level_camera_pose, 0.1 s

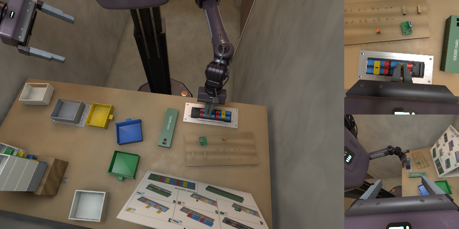R -304 357 382, 81 59 3, -10 19 -98, 110. L 126 758 338, -5 94 -35, -99 1 16, 5. Base. Camera 806, -4 92 40, 100 5 0
R424589346581559503490519402110 L531689335495594465401501516005 B500500500

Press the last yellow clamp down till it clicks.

R424589345581559503490519402110 L531687334494594466401500515020
